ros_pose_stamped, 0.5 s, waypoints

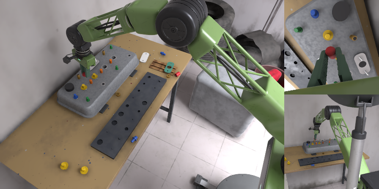R 1078 45 152, 6 9 -99, 98 -22 4, 20. Camera 459 569 933, 31 -55 -77, -87 -49 0
pose: {position: {x: 1.0779, y: 0.0446, z: 0.1516}, orientation: {x: -0.778, y: -0.626, z: -0.053, w: 0.016}}
gripper: {position: 0.0203}

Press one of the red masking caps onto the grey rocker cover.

pose: {position: {x: 1.1331, y: 0.0416, z: 0.1493}, orientation: {x: -0.744, y: -0.577, z: -0.272, w: 0.200}}
gripper: {position: 0.0000}
